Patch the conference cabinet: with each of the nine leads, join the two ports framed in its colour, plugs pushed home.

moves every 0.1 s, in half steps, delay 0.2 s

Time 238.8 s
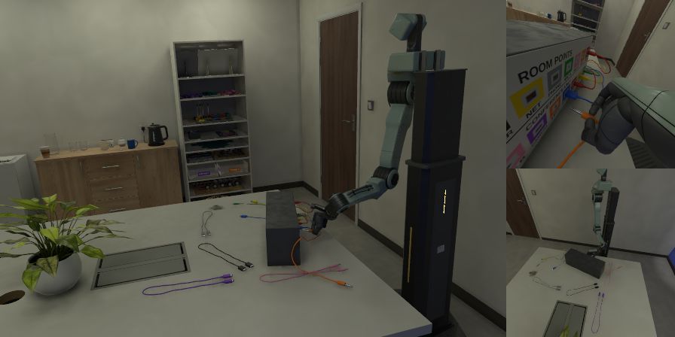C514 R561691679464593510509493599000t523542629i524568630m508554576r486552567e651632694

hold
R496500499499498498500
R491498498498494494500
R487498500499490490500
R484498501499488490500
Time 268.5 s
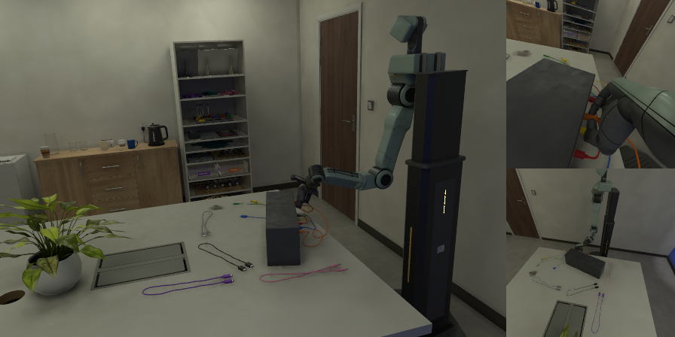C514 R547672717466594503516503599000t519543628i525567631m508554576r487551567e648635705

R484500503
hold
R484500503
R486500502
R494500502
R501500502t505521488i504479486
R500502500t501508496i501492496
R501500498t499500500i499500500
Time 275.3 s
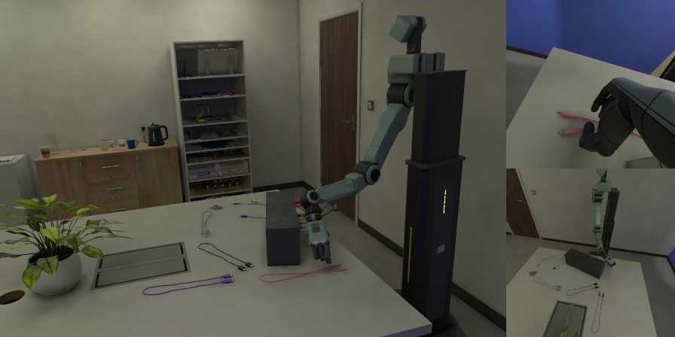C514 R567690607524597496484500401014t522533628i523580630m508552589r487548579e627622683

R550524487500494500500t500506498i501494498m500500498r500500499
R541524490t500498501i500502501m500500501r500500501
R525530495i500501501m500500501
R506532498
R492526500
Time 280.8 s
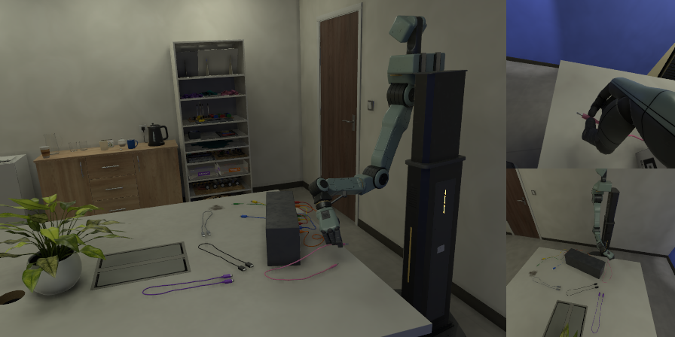C514 R579676616533594490474499403000t522543629i528564631m508554575r487552567e640631693

R505488525498534492500
R505490524498534494500i501487491
R505494524499536496500
R503496524499536498500
R503496524500536500500
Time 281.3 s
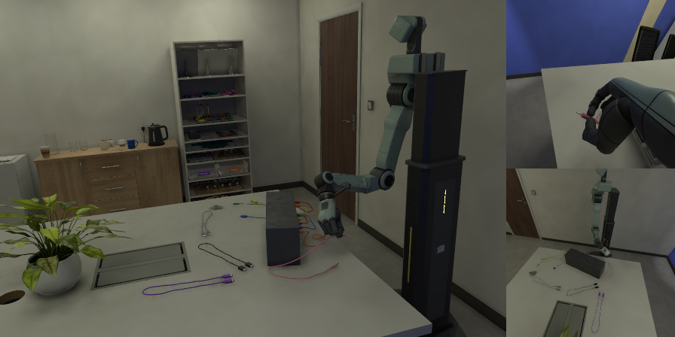C514 R580671623535591476444499417000t522543629i526564631m508554575r487552567e652636701

R502496522500536500500
R504498522502536499500
R503500524502534499500
R503502524500534500500
R502502522500536500500
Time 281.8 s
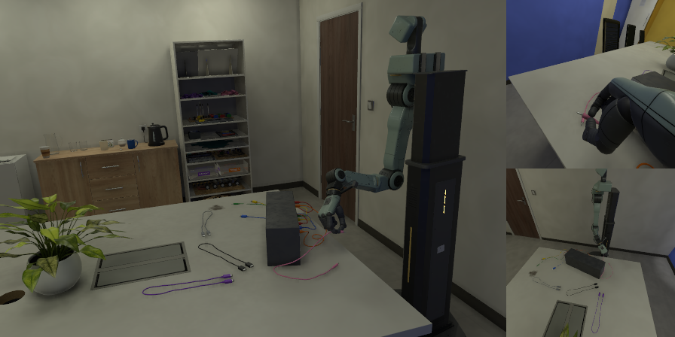C514 R581670629525590465419500442000t522543629i525564631m508554575r487552567e666638707

R502502522501536502500
R501502523501536502500
R501504523500536500500
R500504521500536500500
R500506521500536500500
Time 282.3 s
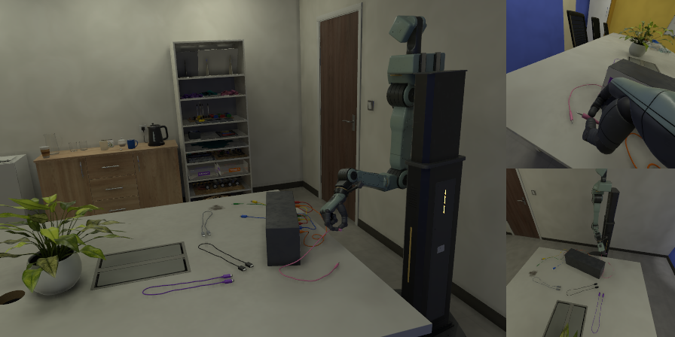C514 R580671636510590458403500476000t522543629i525564631m508554575r487552567e676638712

R498506521500536500500
R497508520502536499500
R495508518502536499500
R493508519500536500500
R492510517500536500500
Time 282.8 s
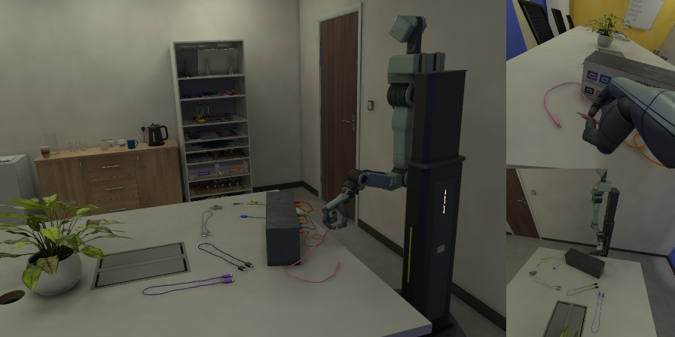C514 R579672641497590458400500508000t522543629i525564631m508554575r487552567e681638716

R492510515500536500500
R492510515500536500500
R489512514500536500500
R489512512502536499500
R489512512502536499500
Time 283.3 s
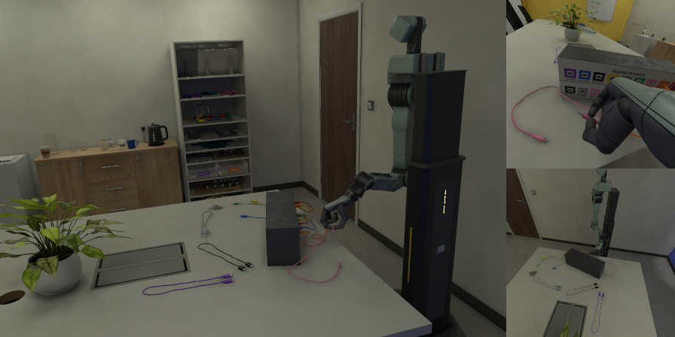C514 R576675646482590461409500541000t522543629i525564631m508554575r487552567e679638715

R488512510500536500500
R488514510500536500500
R486514508502536499500t503511494i503488492
R486514508501536498500t503513493i503487491
R485514506499536498500t503512494i503488492
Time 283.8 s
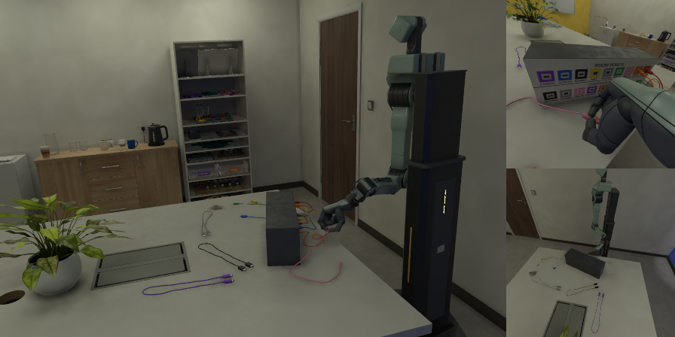C514 R573679649470590469429500570000t522543629i525564631m508554575r487552567e672638709

R485514505500534500500t503513493i503487491
R485514505502534499500
R485514506502536499500t502511495i502488493
R485514505499536498500t502510495i502490493
R484514503499536498500t501508496i499491494
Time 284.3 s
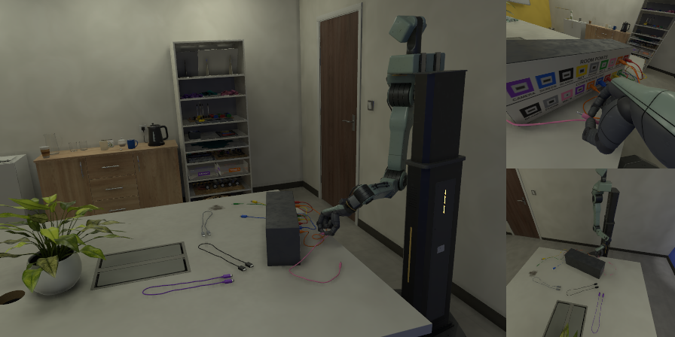C514 R568683651462590481456500590000t522543629i525564631m508554575r487552567e663637699

R482516503501536498500t502508496i496493495
R482518503501536496500t502509496
R480518502500536494500t502510495i502490494
R480518502500532494500t502512494i502489493
R482516503498528494500t503513494i503488492
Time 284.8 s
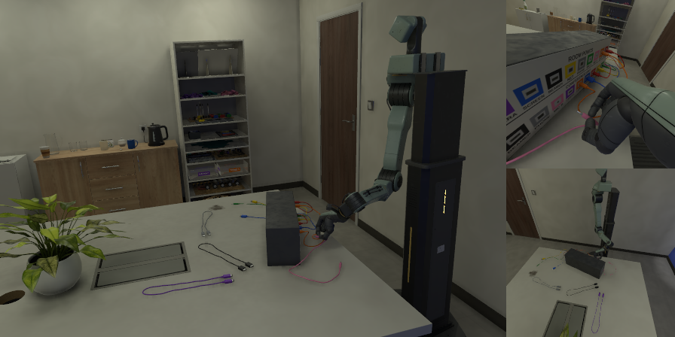C514 R563688653459591495490501600000t522543629i525564631m508554575r487552567e651633686

R490510501498516494500t502514493i503487491
R496502501i503487492
Rt502512494i503489493
Rt501508496i501492495
R500500500500500500500t501506497i499493495
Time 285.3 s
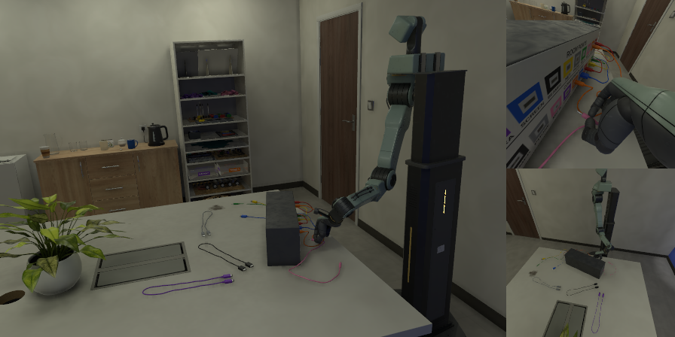C514 R560690654463593501507501600000t523543629i527564631m508554575r487552567e644629681

R496504499500504500500
R492506500499510498500i501493496
R494506500
R496504501499504498500
R500500500
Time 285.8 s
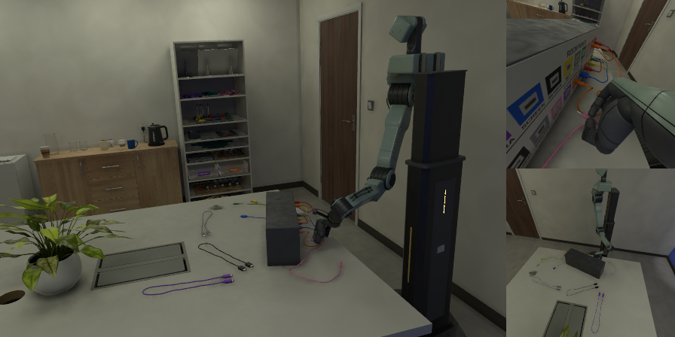C514 R559692654464593503512501599000t522543629i525565631m508554575r487552567e642628680

hold
hold
hold
hold
hold
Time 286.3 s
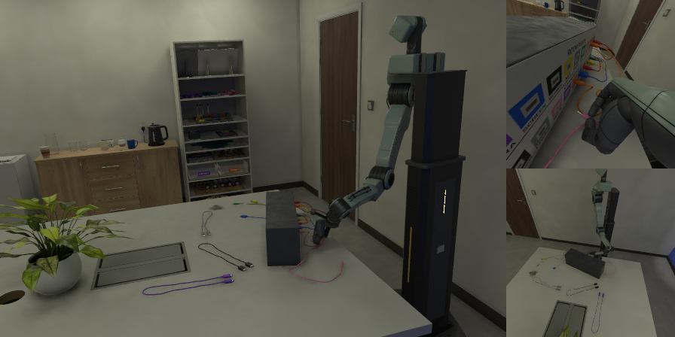C514 R559692654464593503513502599000t522543629i525565631m508554575r487552567e641628679

hold
hold
hold
hold
hold
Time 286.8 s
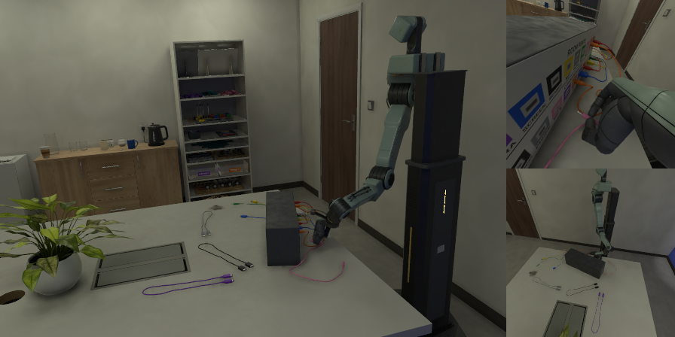C514 R559692654464593503513502599000t523543629i525565631m508554575r487552567e641628679

hold
hold
hold
hold
hold
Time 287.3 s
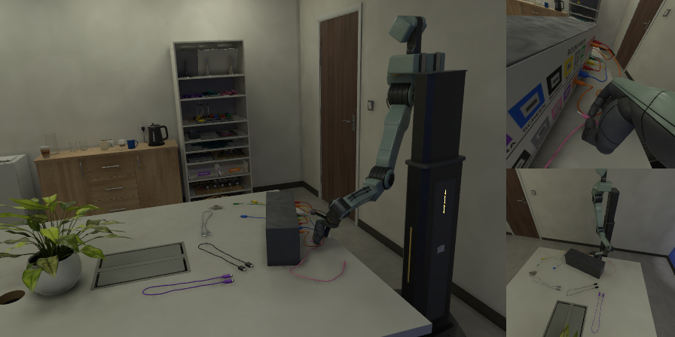C514 R559692654464593503513502599000t523543629i525565631m508554575r487552567e641628679

hold
hold
hold
hold
hold
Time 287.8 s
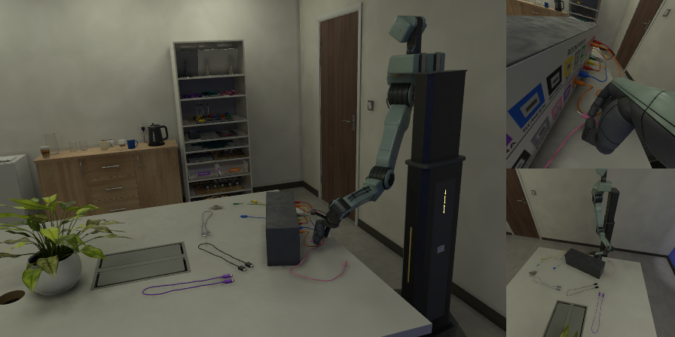C514 R559692654464593503513502599000t523543629i525565631m508554575r487552567e641628679

hold
hold
hold
hold
hold
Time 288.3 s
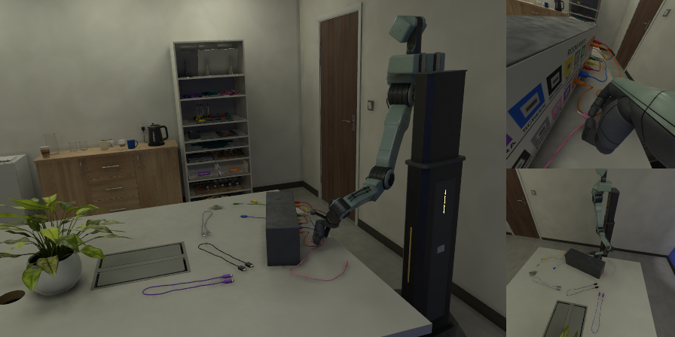C514 R559692654464593503513502599000t523543629i525565631m508554575r487552567e641628679

hold
hold
hold
hold
hold
